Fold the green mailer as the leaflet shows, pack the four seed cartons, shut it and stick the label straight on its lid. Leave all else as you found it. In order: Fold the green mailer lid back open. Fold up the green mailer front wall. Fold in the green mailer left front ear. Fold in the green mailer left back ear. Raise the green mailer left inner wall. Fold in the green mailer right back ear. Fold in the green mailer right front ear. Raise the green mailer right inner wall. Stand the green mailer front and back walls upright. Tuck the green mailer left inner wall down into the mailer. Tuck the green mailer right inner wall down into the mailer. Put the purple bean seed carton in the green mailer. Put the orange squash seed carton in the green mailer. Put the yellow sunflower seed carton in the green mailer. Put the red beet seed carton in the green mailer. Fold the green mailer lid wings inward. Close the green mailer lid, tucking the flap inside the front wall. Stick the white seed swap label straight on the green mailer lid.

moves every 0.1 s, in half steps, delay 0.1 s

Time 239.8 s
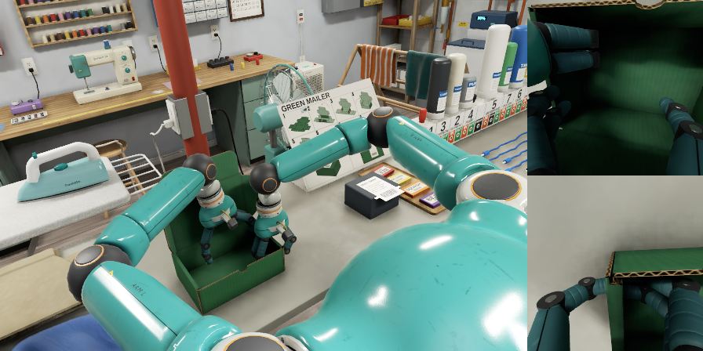C530 R490666430503600495415500447006t500491628i512514631m488514630e560589449 L463652432515598511416519449123t500568646i512422642m488433647e424599358

Li500521507
Li500524507
L498518499i500526508
L498522499i500527508
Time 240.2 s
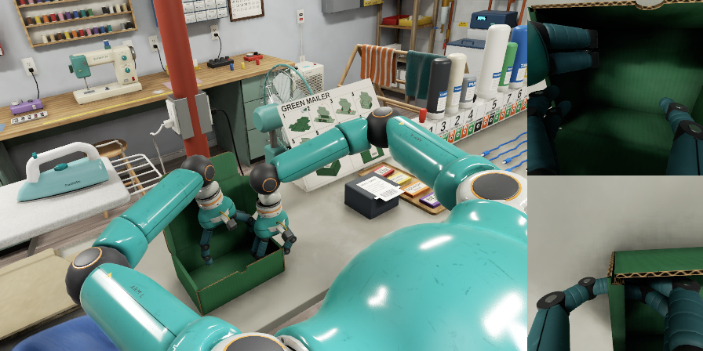C530 R490666430503600495415500447006t500491628i512514631m488514630e560589449 L463652432516598512416520449123t500568646i512423643m488433647e424600357

L498524499i500529508
L497528497i500531507
L497530497i500532507
Li500534507
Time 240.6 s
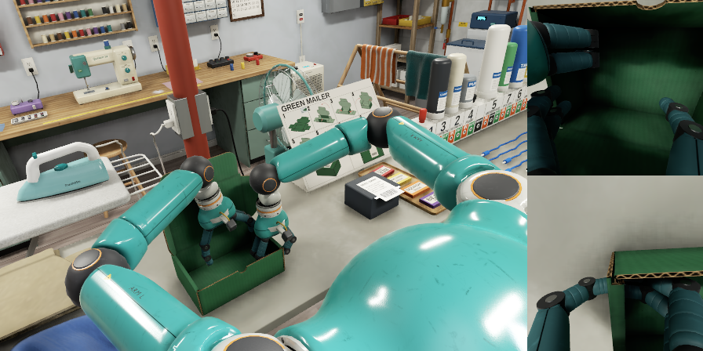C530 R490666430503600495415500447006t500491628i512514631m488514631e560589449 L463652432517598512416521449122t500568646i512424644m488433647e424600357

Li500536507
Li500537507
Li500539507
Rt500501500 Li500540507
Ri500499500m500499500 Li500541506
Rt500499500i500501500m500501500 Li500542506
Rt500498500i500502500m500502500 Li500543506
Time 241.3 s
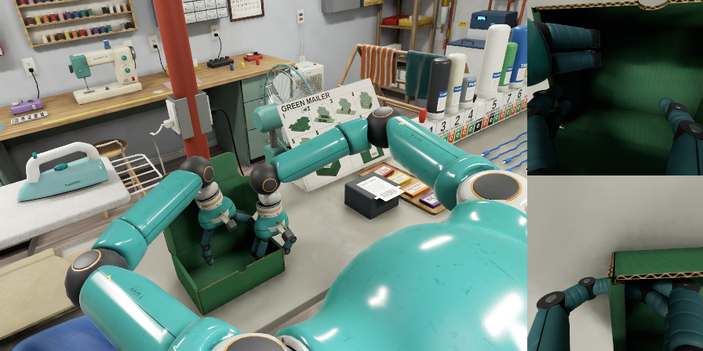C530 R490666430503600495415500447006t500491628i512514631m488514631e560589449 L464652432518597513417522450121t500568646i512426645m488433647e424601357

Rt500496500i500503500m500503500 Li500544505
Rt500497500 Li500545505
Rt500496500i500501499m500501499 L493530496i500546505
Rt500497500i500499499m500499499 Li500546504
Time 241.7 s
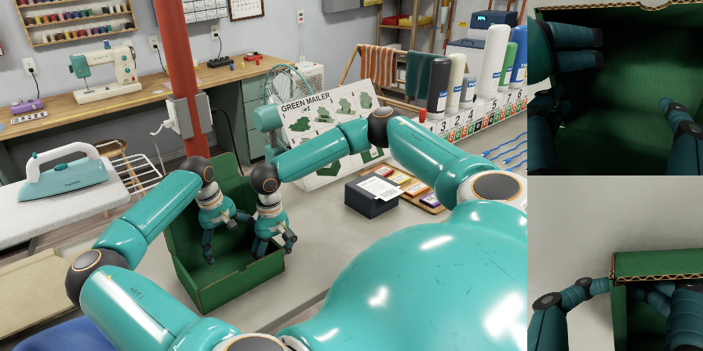C530 R490666430503600495415500447013t500487628i512517631m488517631e560589449 L464652432518597513417522449120t500568646i512428645m488433647e424601357

Rt500497501 Li500547504
Li500493500
Li500469498
Rt500499500 Li500467497
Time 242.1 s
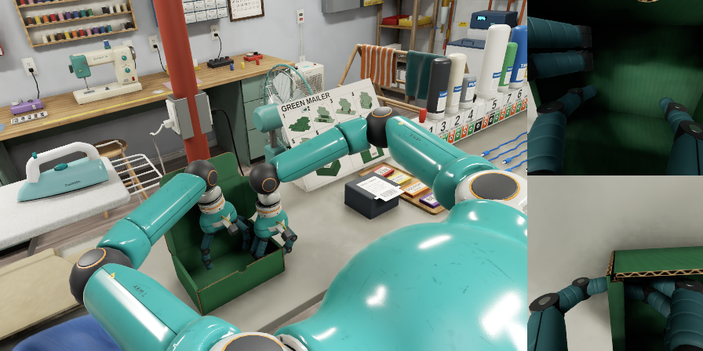C530 R490666431503600495415500447015t500484629i512516630m488516630e560589449 L463656432513599510416516449104t500568646i512461651m488433647e425601358

Rt500499500 Li500480496
hold
Li500496499
hold
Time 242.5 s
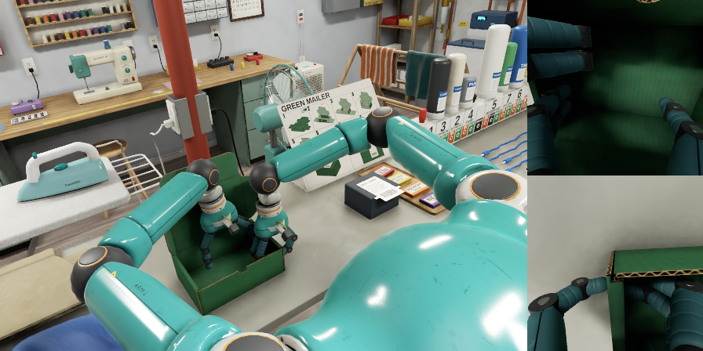C530 R490666431503600495415500447016t500483629i512516630m488516630e560589449 L463656432512599509416515449117t500568646i512435647m488433647e425601358

hold
hold
hold
R502502499
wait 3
Rt500496500i500504500m500504500 L502494501
L505486503
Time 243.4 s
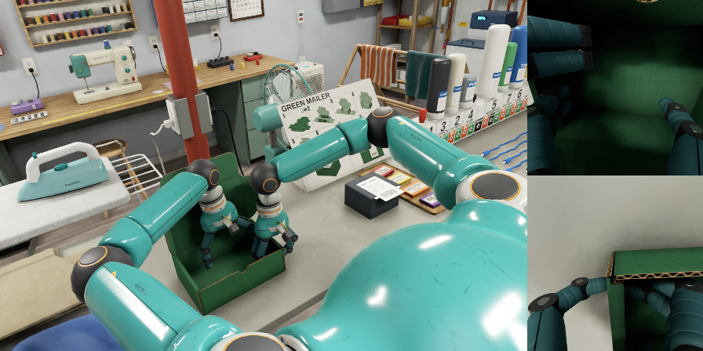C530 R490666430503600495415500447016t500483629i512516630m488516630e560589449 L463656432512599509416515449118t500568646i512433647m488433647e425601358

L507482504
R499500498 L507482504
R499496498 L506482505
R497488497500502500500t500496500i500503500m500503500 L505484503
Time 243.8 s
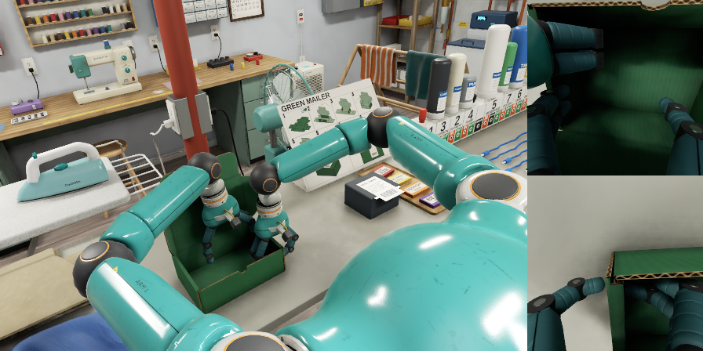C530 R490666430503600495415500447023t500479629i512520631m488520630e560589449 L464652433512599509416515449118t500568646i512433647m488433647e426599359

R496480499t500492500i500508500m500508500 L507484502
R498474501 L507480504
R498470501 L506462505
R500470500 L501448496
